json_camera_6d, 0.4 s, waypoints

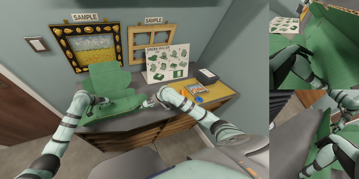R 76 130 628, -5 50 86, -99 10 -12, 60, tips 13 -10 103, 13 88 104, 5 36 62. L -198 116 638, -10 54 83, -86 38 -35, 60, tips 10 11 102, 13 -87 104, 6 -37 63. Base. Head -18 44. Camera 564, 2 -67 -74
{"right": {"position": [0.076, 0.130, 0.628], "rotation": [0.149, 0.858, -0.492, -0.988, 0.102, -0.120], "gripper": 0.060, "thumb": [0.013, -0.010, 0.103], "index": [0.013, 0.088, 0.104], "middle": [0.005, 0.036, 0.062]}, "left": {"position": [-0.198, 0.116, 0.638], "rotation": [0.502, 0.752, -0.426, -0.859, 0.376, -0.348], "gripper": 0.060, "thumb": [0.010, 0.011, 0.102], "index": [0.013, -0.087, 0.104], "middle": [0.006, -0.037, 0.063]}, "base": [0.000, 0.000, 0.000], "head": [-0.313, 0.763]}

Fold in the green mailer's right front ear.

{"right": {"position": [0.011, 0.108, 0.641], "rotation": [0.231, 0.740, -0.632, -0.973, 0.161, -0.167], "gripper": 0.060, "thumb": [0.013, -0.011, 0.104], "index": [0.012, 0.089, 0.104], "middle": [0.006, 0.036, 0.062]}, "left": {"position": [-0.200, 0.126, 0.650], "rotation": [0.504, 0.746, -0.434, -0.857, 0.371, -0.357], "gripper": 0.045, "thumb": [0.017, 0.006, 0.103], "index": [0.016, -0.074, 0.107], "middle": [0.005, -0.037, 0.063]}, "base": [0.000, 0.000, 0.000], "head": [-0.312, 0.764]}
